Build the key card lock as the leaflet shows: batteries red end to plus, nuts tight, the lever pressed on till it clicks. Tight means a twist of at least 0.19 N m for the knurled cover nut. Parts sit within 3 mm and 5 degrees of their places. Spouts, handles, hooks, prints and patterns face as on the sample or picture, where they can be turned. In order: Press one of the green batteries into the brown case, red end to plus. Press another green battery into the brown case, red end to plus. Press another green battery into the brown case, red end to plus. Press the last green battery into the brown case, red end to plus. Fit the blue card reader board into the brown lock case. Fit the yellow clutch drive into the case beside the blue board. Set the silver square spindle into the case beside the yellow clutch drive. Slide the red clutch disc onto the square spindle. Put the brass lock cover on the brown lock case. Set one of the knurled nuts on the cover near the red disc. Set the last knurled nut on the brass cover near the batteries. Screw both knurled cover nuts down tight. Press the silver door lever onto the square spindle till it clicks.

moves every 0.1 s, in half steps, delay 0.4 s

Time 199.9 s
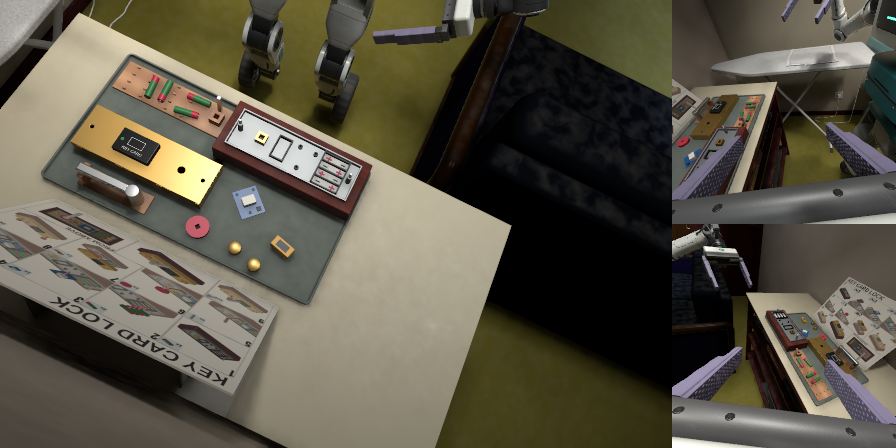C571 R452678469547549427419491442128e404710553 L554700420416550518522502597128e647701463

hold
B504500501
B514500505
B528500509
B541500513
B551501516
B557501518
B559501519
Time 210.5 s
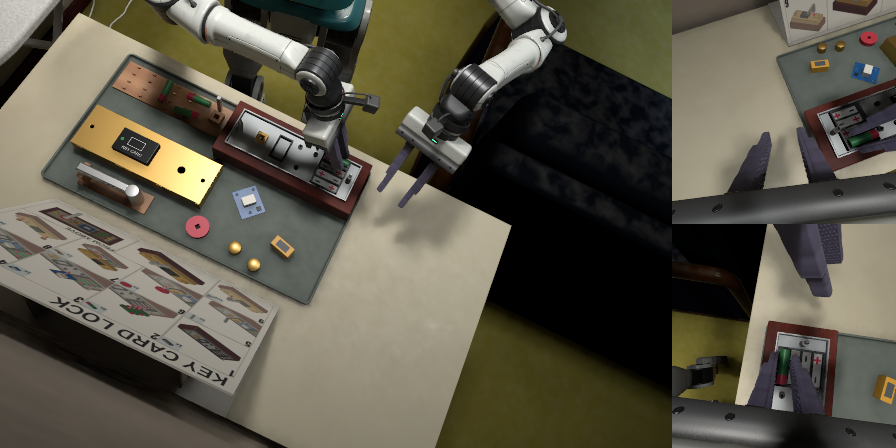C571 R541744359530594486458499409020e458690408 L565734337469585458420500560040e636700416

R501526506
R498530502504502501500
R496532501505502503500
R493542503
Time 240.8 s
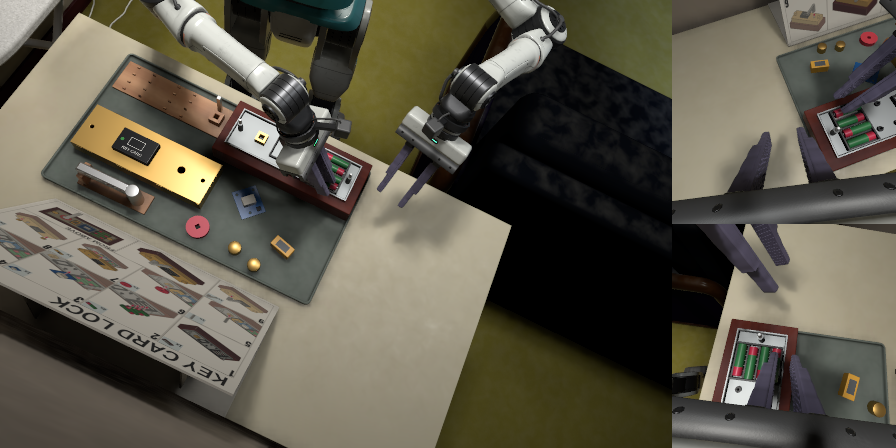C571 R534742343539591483458500409020e456689408 L565733337469585458420500559040e636700416

R488548498
hold
hold
hold
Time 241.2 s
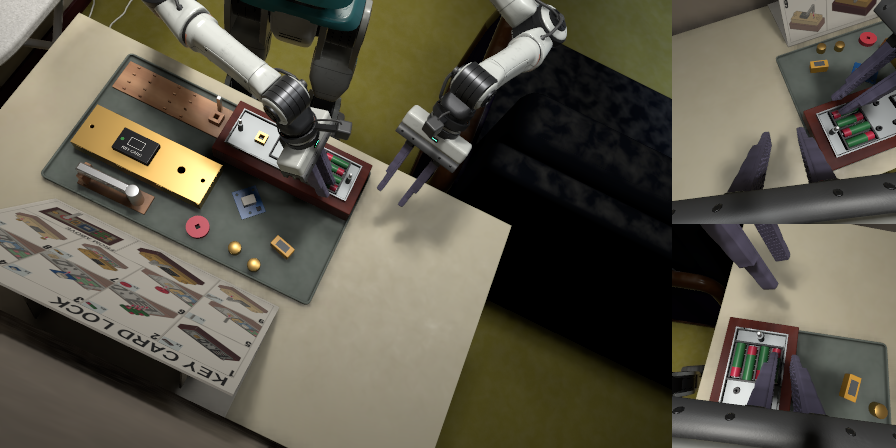C571 R534744343537591482459499409020e456690408 L565733337469585457420500560040e636700416

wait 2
R488544498
R488528498
R486508497
R482480498
R471456500499502506540
R454448505498506502500
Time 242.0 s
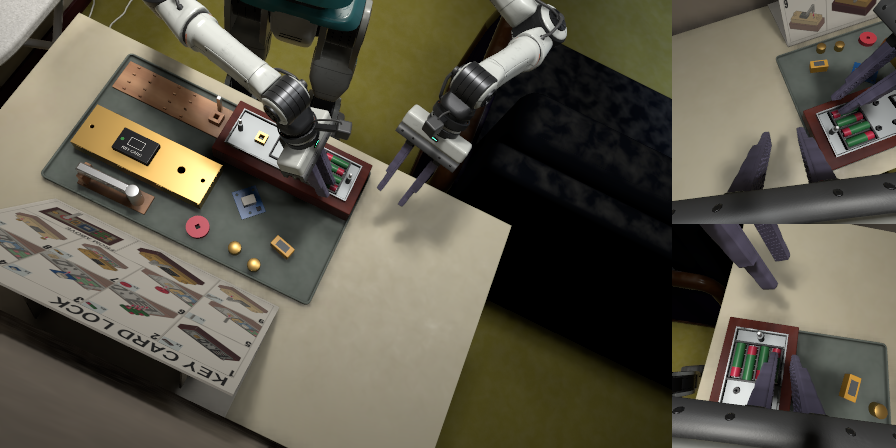C571 R534744343538591482459499409020e456690408 L565733337469585457420500559040e636700416

R425464506498512498500 L498500502
R407480506499516496500 L478504500500498500500
R403490507499520494500 L455508499500494500500
R403494505497524493500e410522533 L433512501502480498500
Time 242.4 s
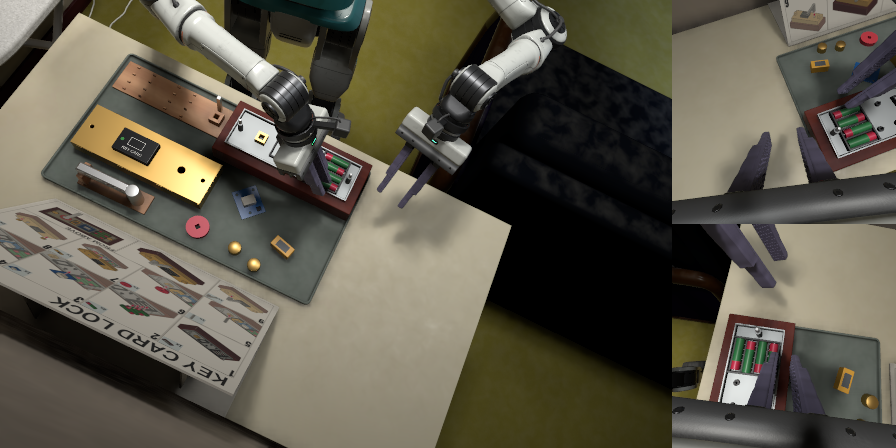C571 R530739343535592482458498409020e454687407 L565734337469585458420500560040e636700416

R403498505497524493500 L414514501504466499500
R401500505497524493500 L404514499502456498500
R401502507497524495500 L404514499502454498500
R401502507497524495500 L406512502504452499500e384514438
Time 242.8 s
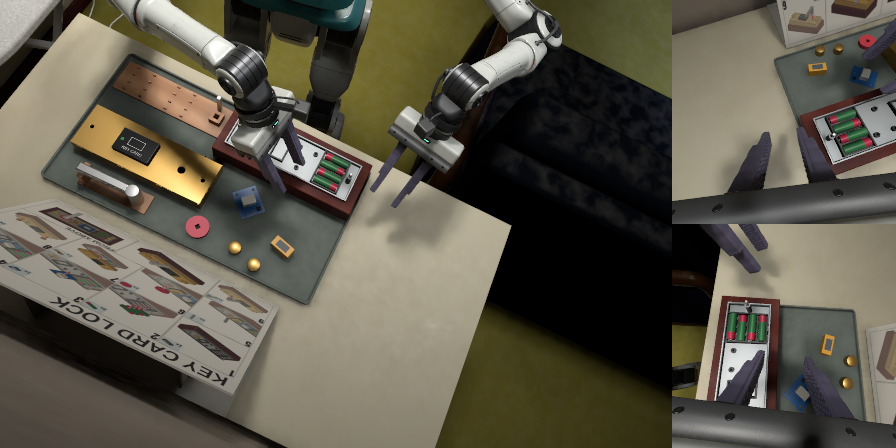C571 R512733344535591476447498415060e435687411 L560734337470585457418500558040e633702414

R401500505497524495500 L405512504504452499500e387486441
R401500505497524495500 L404514503502454500500e390464446
R401502507497524495500 L405516504504454501500e389456454
R401500507495524495500 L407518504504452501500e385452465
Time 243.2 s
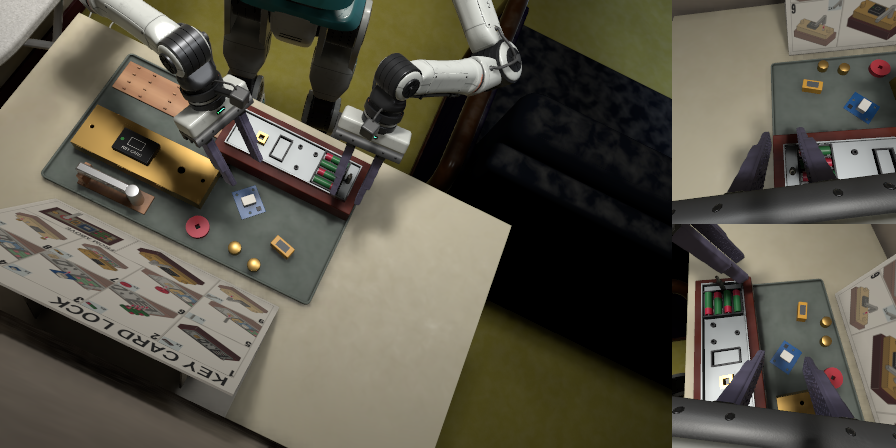C571 R490733346534588467432498427060e416691420 L540737337484587452405500531040e612710399

R401500507495522495500 L407522504504454503500e380448476
R403500505495520497500 L407530504504460503500e385454492
R409502507496516497500 L418536504502468502500e395466504
R429500506498510498500 L444538503500482502500e433492511
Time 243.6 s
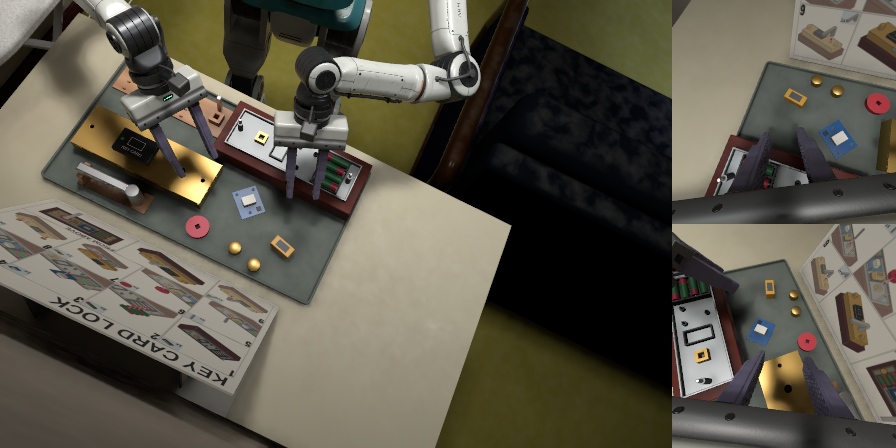C571 R467733347530586458419499441060e402693433 L519740337503588453400500495040e586703387

R453500503500504500500 L473538503502494502500
R478500500 L492526500
hold
hold
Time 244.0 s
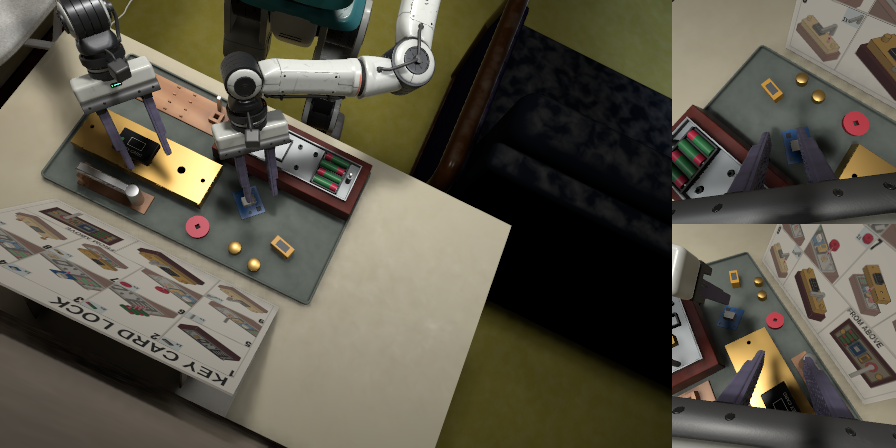C571 R446733348526583450411500454060e392693446 L499747338517589458407501464040e560693385

hold
L498516502
L498530502498502502500
L500530500
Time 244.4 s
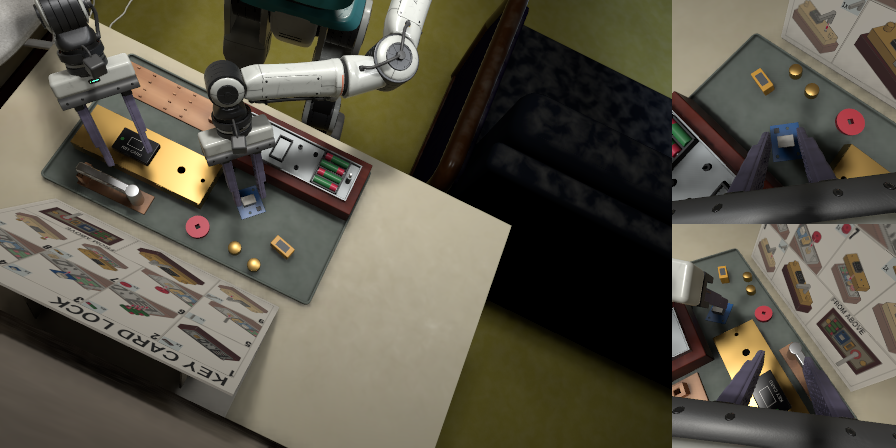C571 R439733349525583450410500456060e391692449 L495752338518589459408500461040e556695386

L500520498500500500500
L500512500
L500506502500500500481
hold
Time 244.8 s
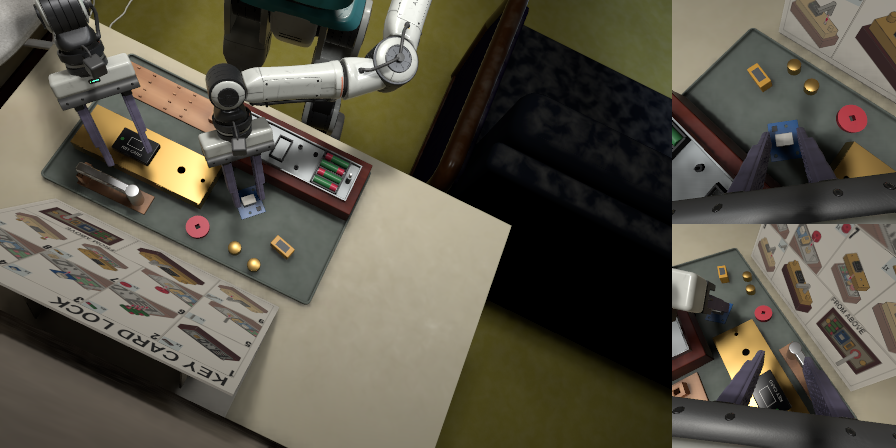C571 R439733349525583450410500456060e391692449 L495756338517589458407499462040e556696387

hold
hold
hold
hold
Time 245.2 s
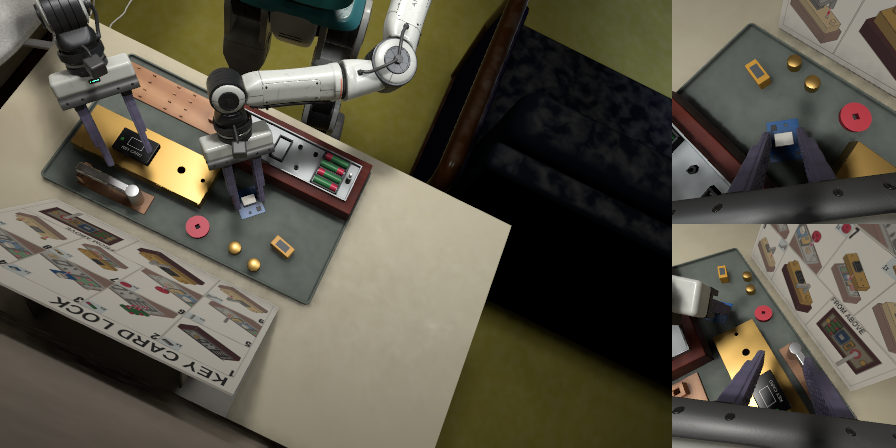C571 R439733349525583450410500456060e391692449 L495758338517589458407499462040e556698387

L500498500500500500493
L500486500500500500504
L500470500
L500448500
L504430503500502500500
L518430512500516500500
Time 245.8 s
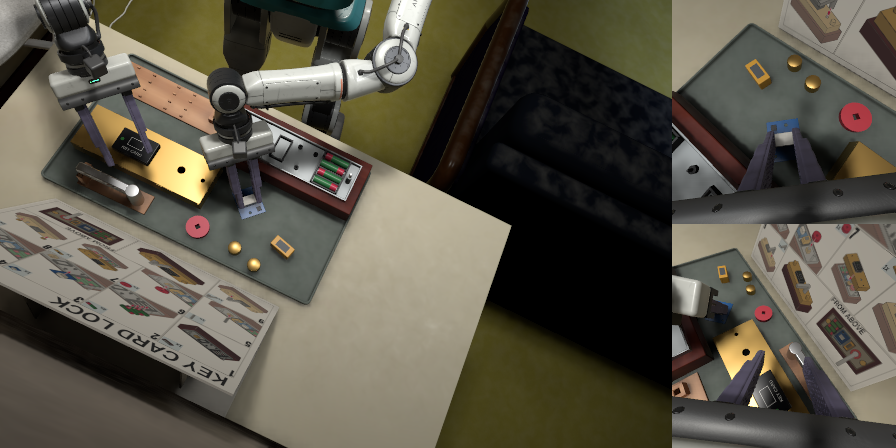C571 R439733349525583450410500456060e391692449 L495758338517589458407499462026e556698387

L536442525500532500500
L553458539502546498500
L562470547502558498500
L567482552500562498500
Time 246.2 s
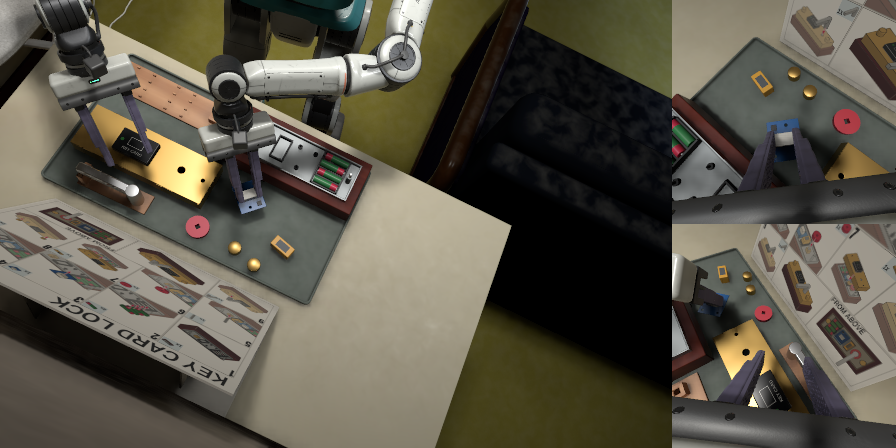C571 R439733349525583450410500456060e391692449 L495747339516589457407499463026e557693385

L569492554500562498500
L563504551502556498500
L554518545502546498500
L535528531502528500500
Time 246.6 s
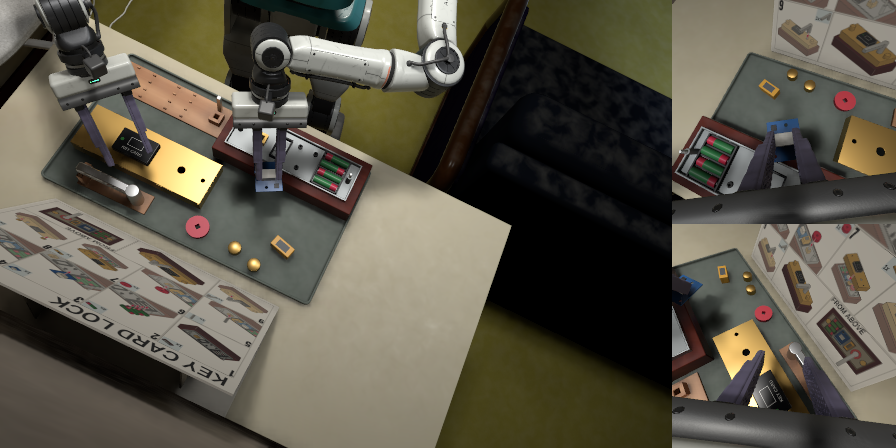C571 R439733349525583450410500456060e391692449 L506737346501589454400499496026e579690383

L515530515502512500500
L504520503
hold
hold
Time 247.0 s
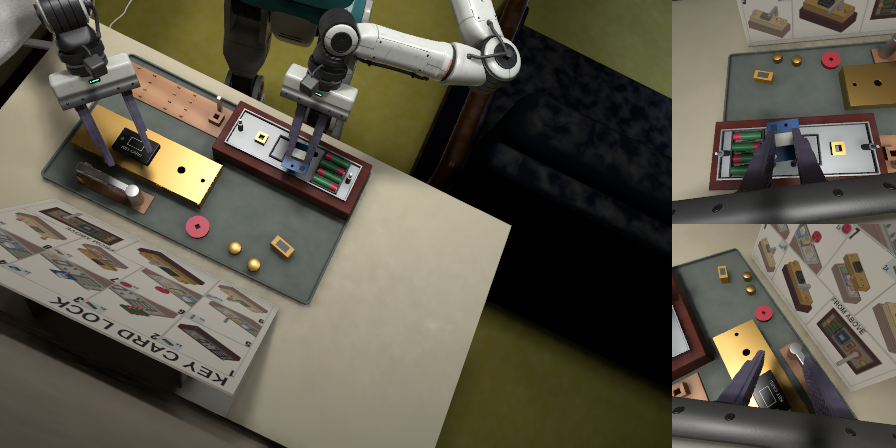C571 R439733349525583450410500456060e391692449 L520737357483589457407500537026e605691389

hold
L500500500
L500504500
L500506502
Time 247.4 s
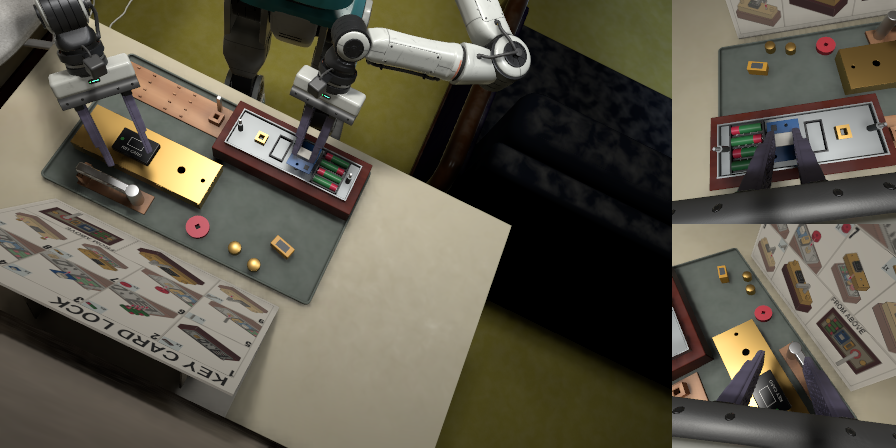C571 R439733349525583450410500456060e391692449 L522741359481589459409500542026e609693391

L500508500
L500510500
L500512500502500498500
L500512500
L500510502500500500500
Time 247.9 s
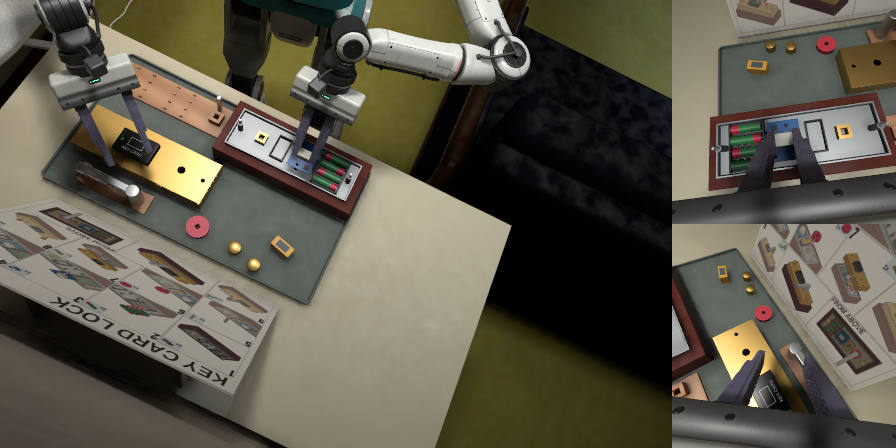C571 R439733349525583450410500456060e391692449 L522742359481589459409500542026e609693391

L500508502
hold
hold
L500500500500500500500
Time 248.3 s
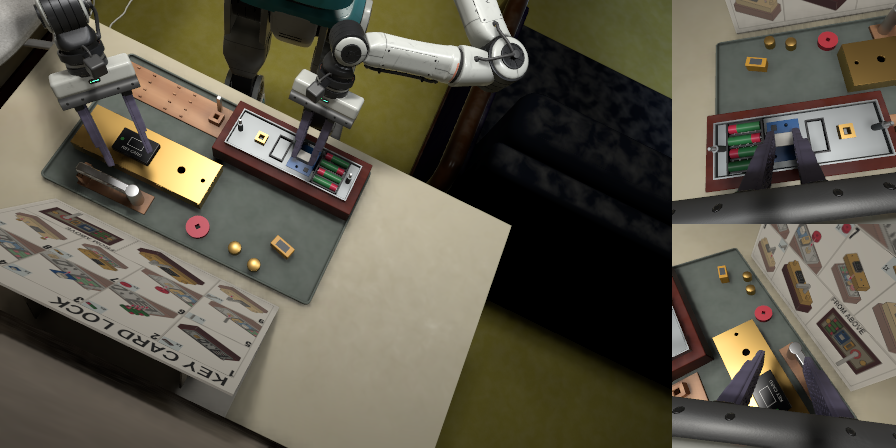C571 R439733349525583450410500456060e391692449 L522744359481590460409500542026e609694391

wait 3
L500500498500500500510
L500502500500500500509
L500504500
hold
L502504500502500498500
L500502500
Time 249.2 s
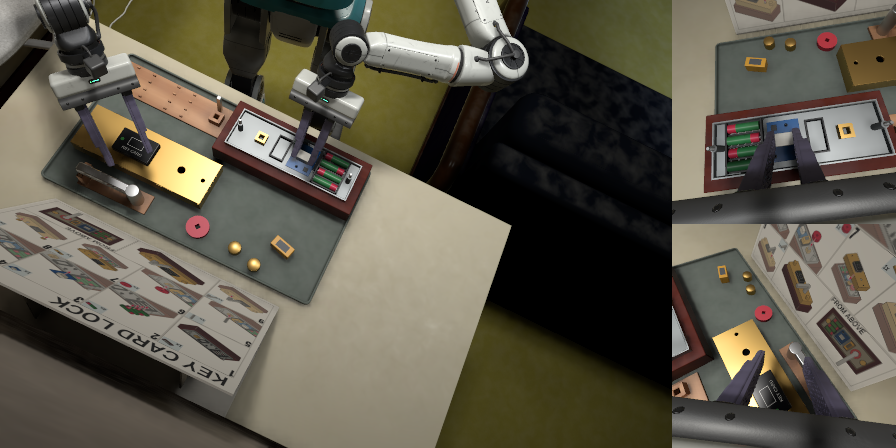C571 R439733349525583450410500456060e391692449 L522744359481589459409499542026e609695392

hold
hold
L500498500
L500486500
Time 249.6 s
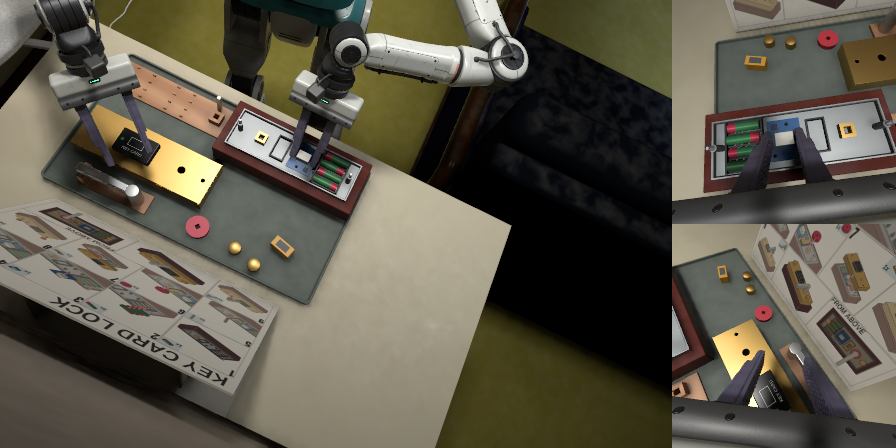C571 R439733349525583450410500456060e391692449 L522745359481590460409500542035e609695392

L498470498500500500524
L496464479500502500500
L491466453498506500500
L485480432498510500500
L482494417500514502500
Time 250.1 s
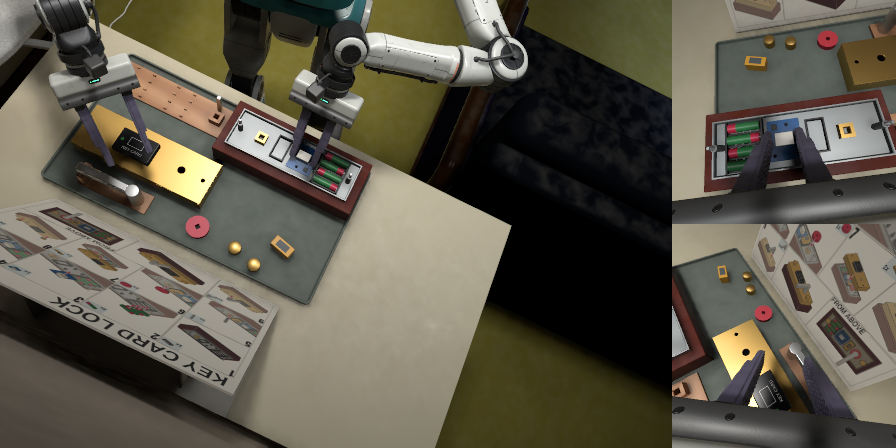C571 R439733349525583450410500456060e391692449 L522744359481589460409500542035e609694391

L483504409500516502500
L483512409498516502500
L481518411496516501500
L481524413498516502500
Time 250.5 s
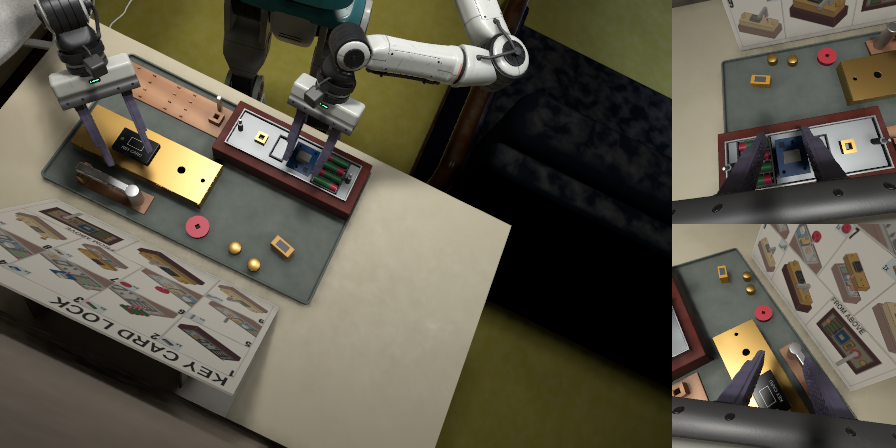C571 R439733349525583450410500456060e391692449 L520737350480589460411500546059e606691389

L482532417498514502500
L484540426498512502500
L490542449
L496538477498502500500
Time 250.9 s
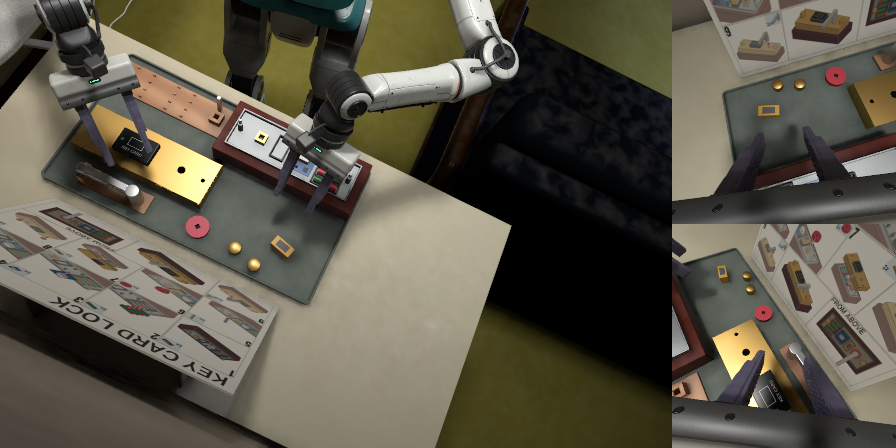C571 R439733349525583450410500456060e391692449 L516740330474589462417500556059e601691387

L499526494
hold
hold
hold
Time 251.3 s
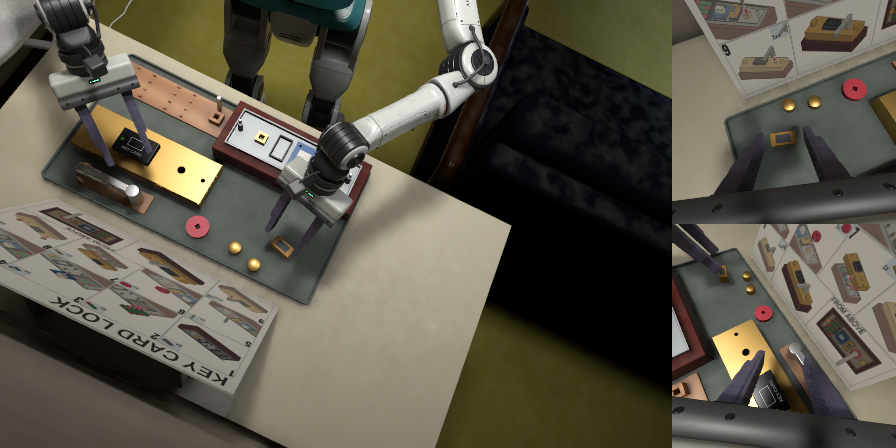C571 R439733349525583450410500456060e391692449 L512747315470589465422499563059e591693385

L500514500500502500500
L500528500500502498500
L500528500
L500518500
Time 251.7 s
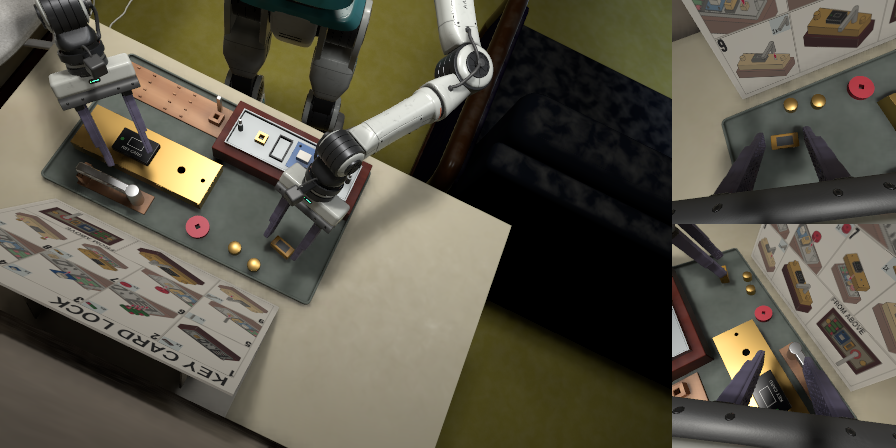C571 R439733349525583450410500456060e391692449 L512751314470589464423500563059e591694385

L500510500
L500506500500500500481
hold
hold
